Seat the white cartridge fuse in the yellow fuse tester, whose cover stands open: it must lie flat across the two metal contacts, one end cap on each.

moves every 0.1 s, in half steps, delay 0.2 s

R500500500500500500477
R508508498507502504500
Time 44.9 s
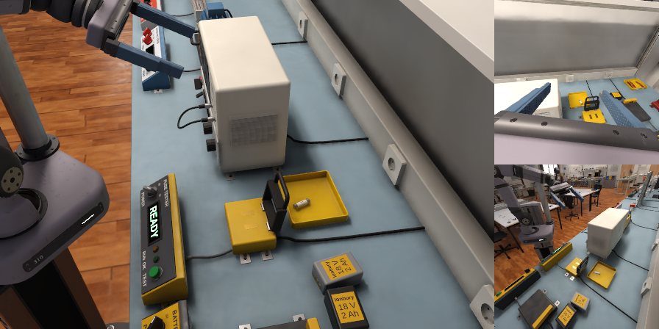C543 R469596440591541497492509401128e381551372

R523520496516504509472
R538534493528510515500
R550548491539516524477
R556558489550520529500
R561562488554526534477
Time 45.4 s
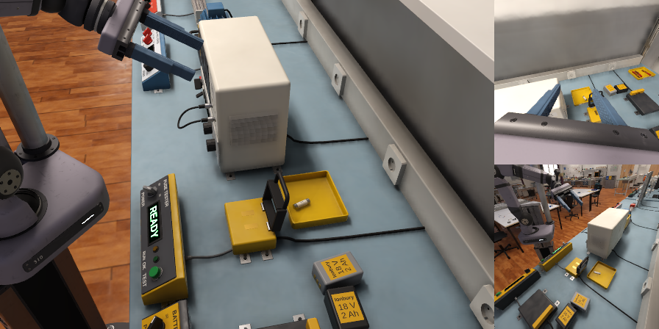C543 R475602439587549499486523404067e380551373

R563562489556532535500
R563564489556536535500
R563564489552540535500
R561562488549542536500
R560562490547546535500
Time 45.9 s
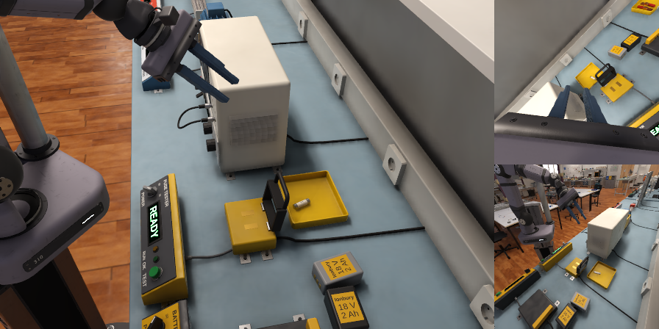C543 R489617436571570507454553429034e383550382

R559564489543550535500
R556566489538552534500
R558566490536554533500
R559566489533556532500
R557566488528558531500
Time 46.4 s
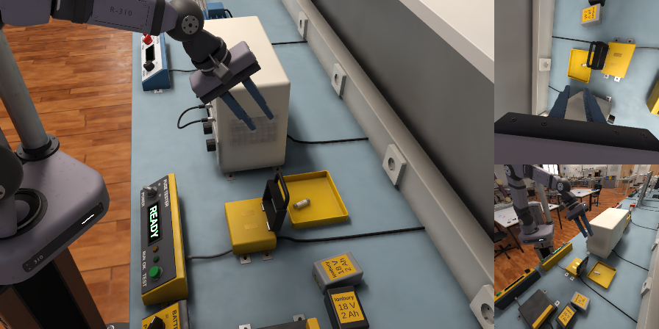C543 R507635433547587514414549488034e404553393

R557568488525560530500
R556568489521560528500
R554570488518562526500
R554570488516566525500
R550566488511564522500
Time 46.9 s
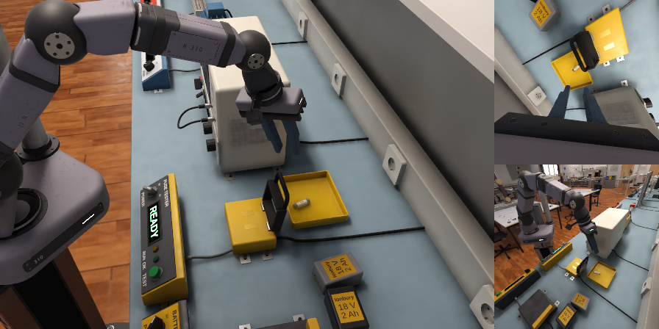C543 R522653430529594515413519546034e429566397

R541558491508560518500
R532546492505550512500
R522534494502538508500
R513520498503522504500
R507512499502510501500
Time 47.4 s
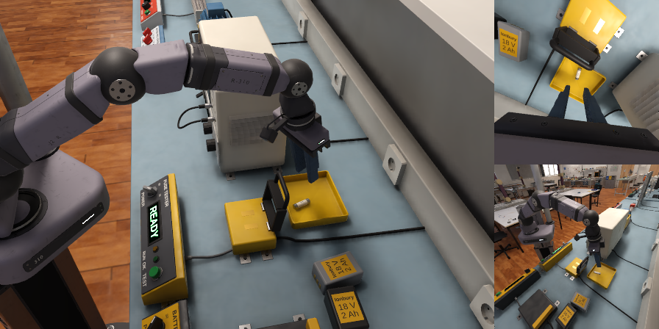C543 R533669427519598510447501585034e446586400

hold
hold
R500502500
R497520501
R496538503
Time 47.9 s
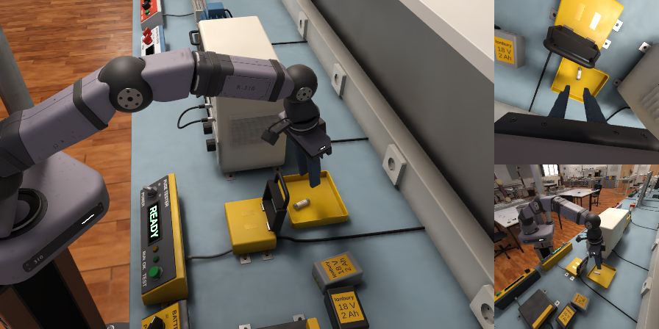C543 R534671427518598510454500589034e449590401

R494556503
R494564503
R493564501
R496554500
R498544499
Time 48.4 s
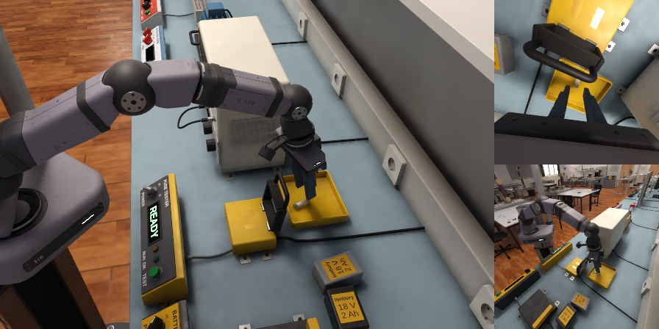C543 R533682427518598510453500588034e450592401

R500532500
R500520500
R498514499
hold
hold
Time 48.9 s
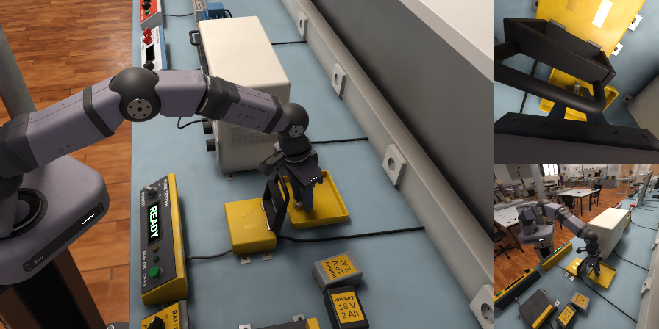C543 R533693427518598510453500588034e451596402

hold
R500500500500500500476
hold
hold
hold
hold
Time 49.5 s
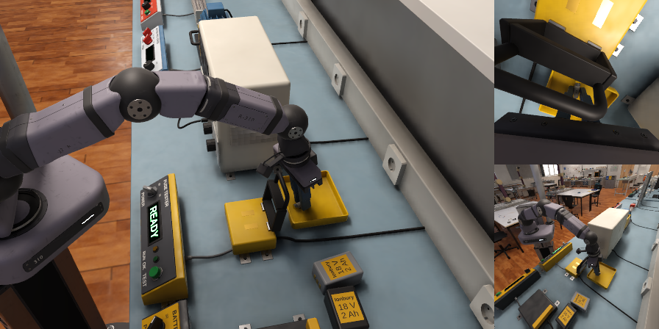C543 R533694427518598510453500588017e451596402

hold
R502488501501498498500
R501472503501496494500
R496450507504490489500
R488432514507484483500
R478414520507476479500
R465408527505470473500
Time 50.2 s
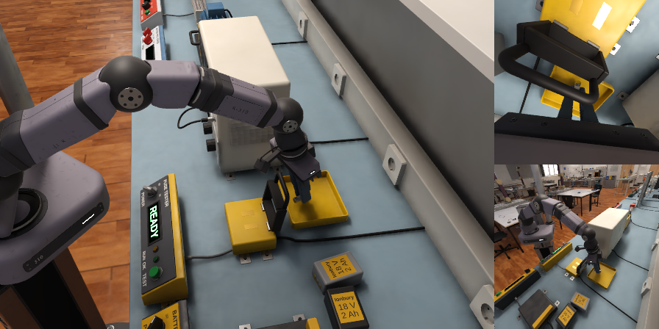C543 R532686429524596513449501586014e449590401

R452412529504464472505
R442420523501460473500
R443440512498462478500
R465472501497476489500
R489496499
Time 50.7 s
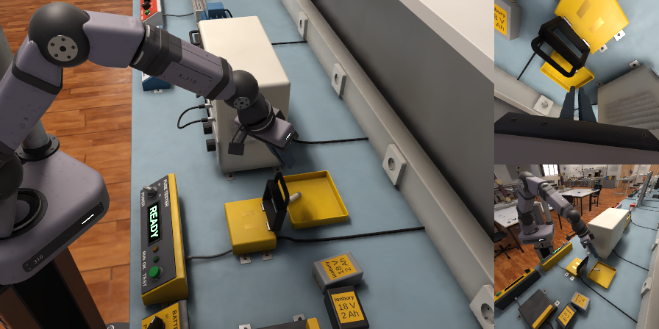C543 R521663435541587527427514566009e430567397

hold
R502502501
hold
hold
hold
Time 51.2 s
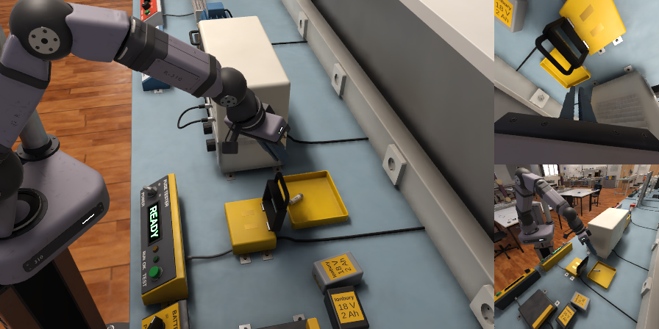C543 R518661435541587529422517561009e425563396

R509512500499506502506
R520522502498514504513
R527534501496520507500
R528540499493524512506
R523544495490528518500
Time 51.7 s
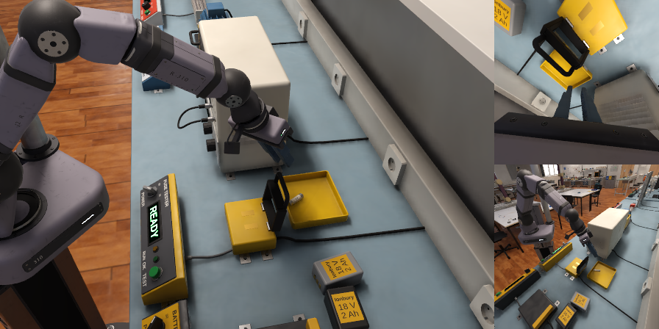C543 R521665435541588525426516566022e427565397

R520544493489528521500
R516546491488528523500
R514546492488524526500
R509542491489520524500
R505534491489516519500
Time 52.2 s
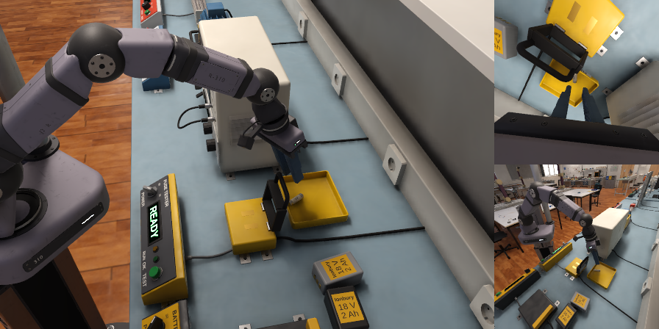C543 R526676433528596507442511581028e439577403

R503524495492512514500
R502516496495508509500
R502512496497502505500
R501508498499500502500
R500504500
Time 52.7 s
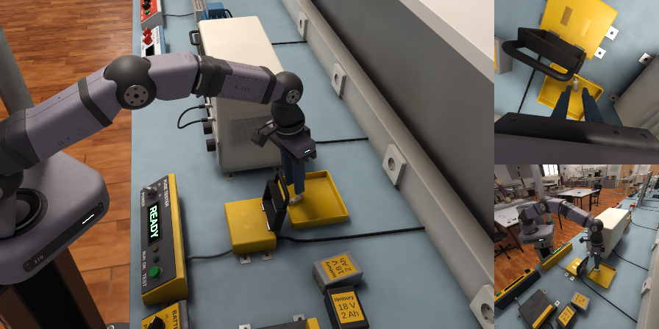C543 R527684432514599498451509587028e448593407

hold
hold
hold
R504510500
R505522498500502500500
R506530497
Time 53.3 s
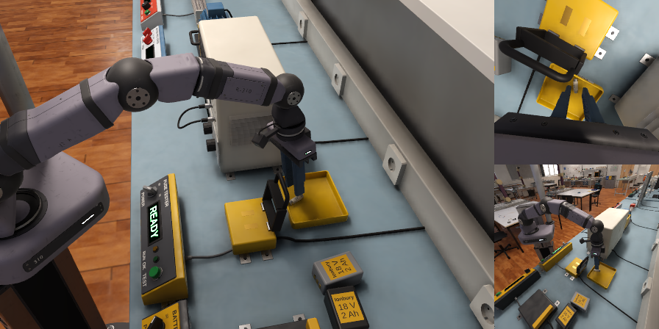C543 R527684431513599498450509586028e449595407

R508528498500502500500
R505526498
R504522500
R502516501
R502510501
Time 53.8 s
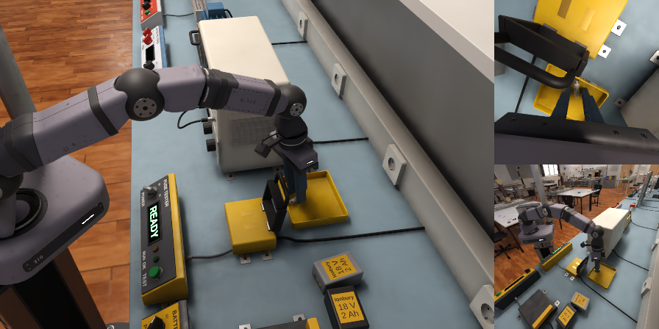C543 R529691431513599497452509587028e451600408

hold
hold
R500500500500500500479
hold
hold
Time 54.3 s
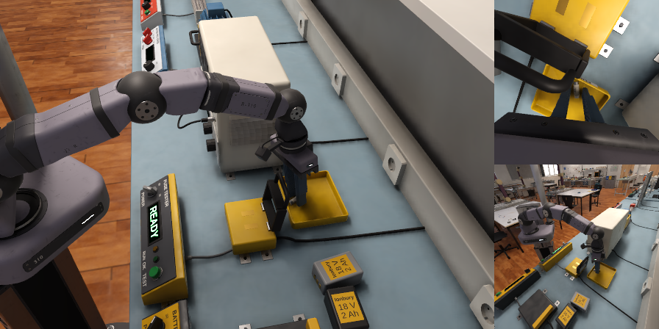C543 R529693431513599497452509587028e451602408

hold
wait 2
R500488500501496498500
R499474502500494496500
R493456505502488492500
R483444511501480489500
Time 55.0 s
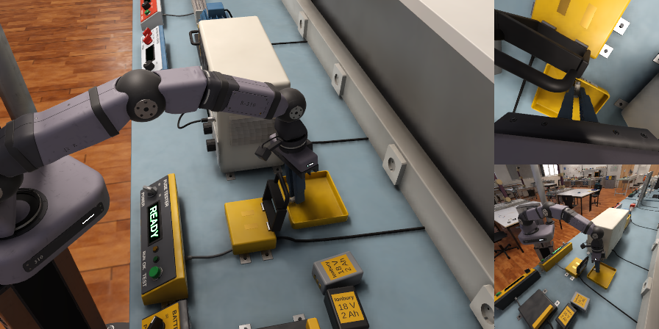C543 R529692431514599498450509586013e451601408

R467434514500472487500
R450430516499464486500
R436432513498458487500
R425440507497454489500
R424456493493448492500
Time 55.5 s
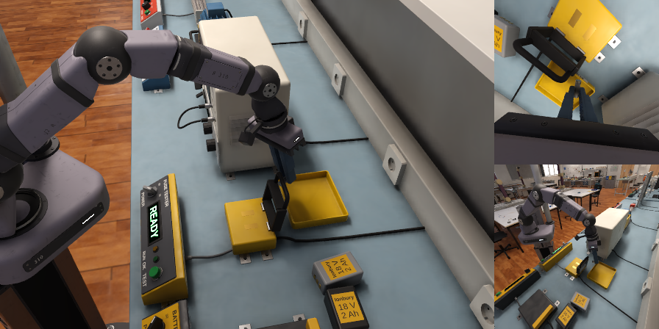C543 R523678434525597502435515574013e440580406

R426472478490444497500
R435494460488442505500
R450512445489444512500
R466530433489444519500
R478540427490448522500
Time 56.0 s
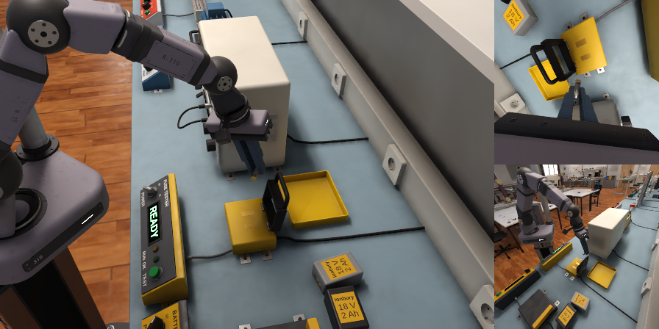C543 R502668429526596510407522529013e423562399

R489544432492456523500
R497542443493464521500
R500532462496472516500
R502524476499482511500
R500514487499490506500
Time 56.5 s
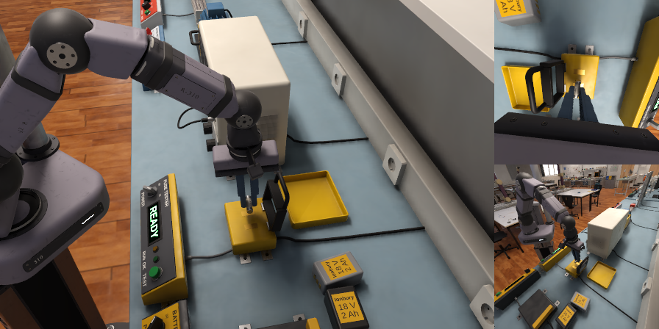C543 R498678412503600509401504489013e432567393

R501508494
R501504498
hold
hold
hold
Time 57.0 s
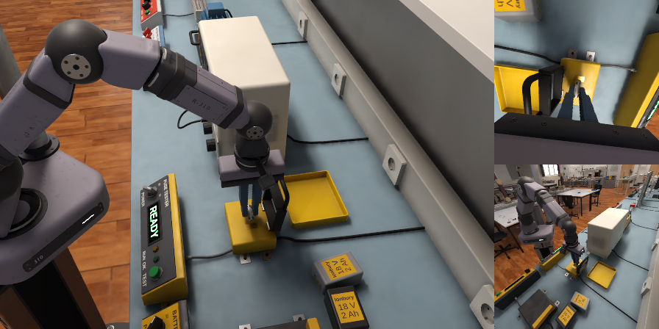C543 R499681410498600509402500482013e436571392

R500502500
R499504502
R499508502
R499508502
R499508502
R499508502
R500510500
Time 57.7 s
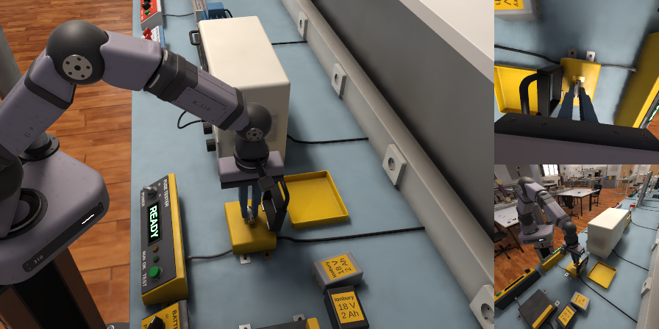C543 R499682410498600509402500482013e437572393

R500508500
R500506500
R500506500
R500506500
R500500500
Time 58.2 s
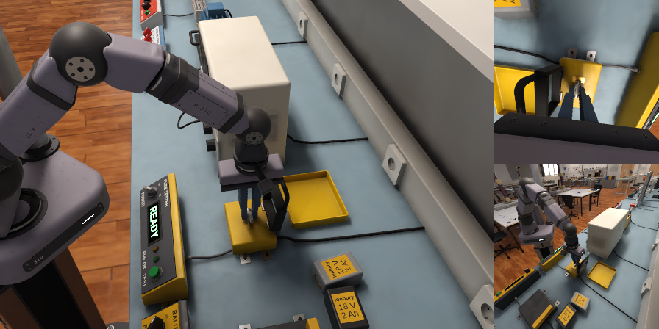C543 R499684410498600509402500482013e437572393

hold
hold
hold
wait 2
R500500500500500500510
hold
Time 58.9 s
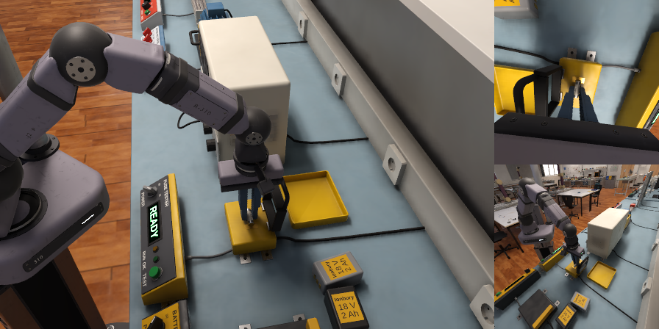C543 R499685410498600509402500482013e437572393

R500500500500498500513
hold
hold
R500496500
R500488500
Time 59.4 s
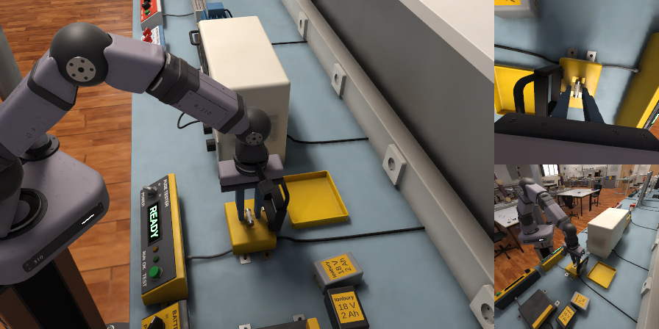C543 R499685410498600509402500481027e437572393

R501476498
R501466498
R500452496
R501442494
R501434494
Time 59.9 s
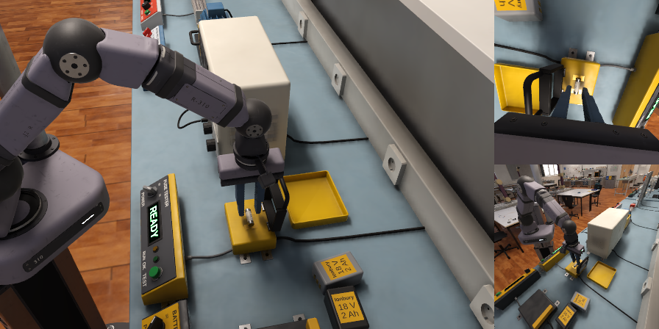C543 R499679410498600509402500481027e436571392

R501430494
R501432494
R501440494500500500540
R500458496500500500540
R501474498500500500536
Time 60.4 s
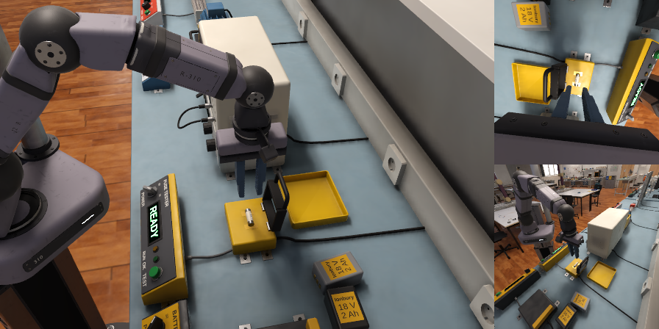C543 R499661408499600509402500481027e430565391

R501488498
hold
hold
hold
hold
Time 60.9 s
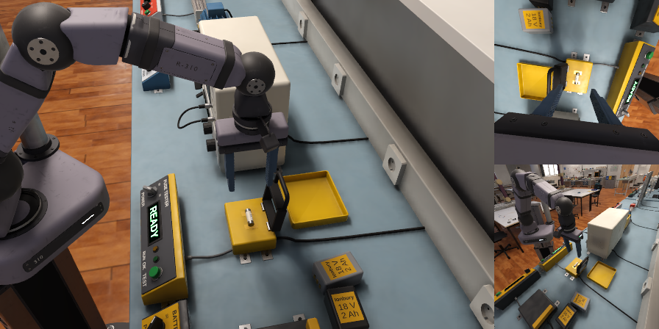C543 R499656407499600509402500481070e428564390

hold
hold
hold
hold
hold
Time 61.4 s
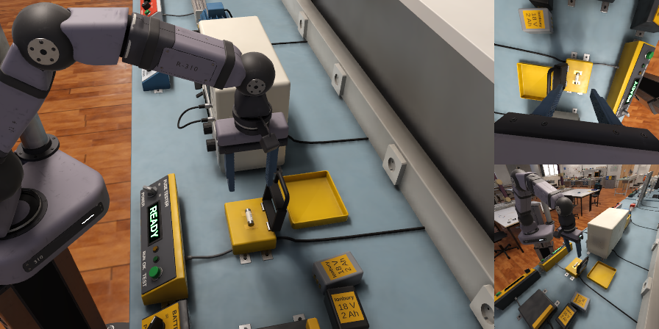C543 R499656408499600509402500481070e428564390

hold
hold
hold
hold
hold
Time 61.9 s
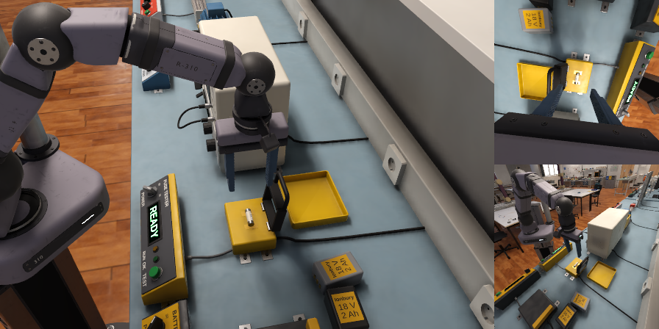C543 R499656408499600509402500481070e428564390

done
